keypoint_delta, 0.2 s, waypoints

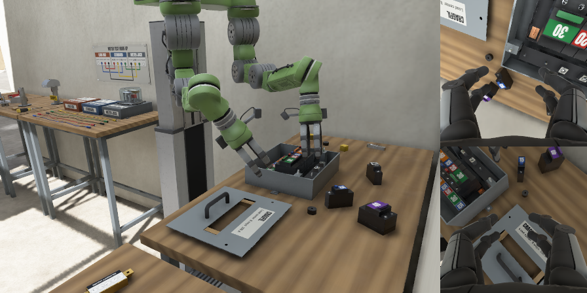R 95 333 822, 55 82 12, 22 0 -98, 51, tips 19 -34 147, 18 34 147, -18 34 147, -18 -34 147. L 275 348 932, 4 96 -28, 34 25 91, 85, tips 19 51 147, 18 -50 146, -18 -50 147, -18 50 146. Base. Camera 485, -1 32 95, 100 4 0

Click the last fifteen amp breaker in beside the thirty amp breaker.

R501500500497500504500500496t500500500i500500500m500500500r500500500 L507501493474505497531487481t500499500i500500500m500500500r500500500 B499500500
